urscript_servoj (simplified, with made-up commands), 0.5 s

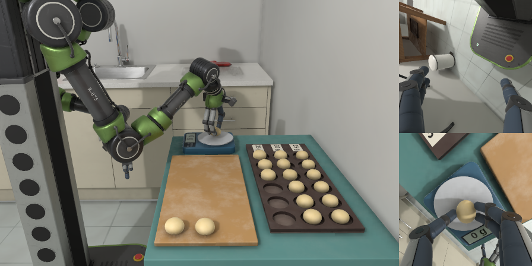R joints -28 15 112 17 -91 159, 500 41 921, 0 -1 -100, -57 -82 1, 29, tips 0 -23 145, 12 23 146, -12 23 146. L joints -5 -52 126 0 -74 -71, 147 130 712, 16 -63 -76, -19 74 -65, 126, tips 0 75 145, 12 -74 147, -12 -74 147. Torso joints 577. Base. Camera 383 -1051 1351, 5 93 -38, 100 -6 -2
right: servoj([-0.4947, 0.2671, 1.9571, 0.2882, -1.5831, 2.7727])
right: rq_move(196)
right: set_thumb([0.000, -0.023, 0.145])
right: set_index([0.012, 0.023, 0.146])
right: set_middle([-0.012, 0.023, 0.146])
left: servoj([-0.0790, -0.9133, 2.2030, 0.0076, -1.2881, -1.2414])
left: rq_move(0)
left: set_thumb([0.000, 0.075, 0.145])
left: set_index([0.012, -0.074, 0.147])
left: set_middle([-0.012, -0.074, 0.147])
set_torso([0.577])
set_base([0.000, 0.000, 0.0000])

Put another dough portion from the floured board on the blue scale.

right: servoj([-0.5078, 0.2582, 1.9339, 0.2845, -1.5439, 2.7713])
right: rq_move(225)
right: set_thumb([0.000, -0.017, 0.144])
right: set_index([0.012, 0.017, 0.144])
right: set_middle([-0.012, 0.017, 0.144])
left: servoj([-0.0781, -0.9133, 2.2029, 0.0080, -1.2879, -1.2424])
set_base([0.000, 0.000, 0.0002])
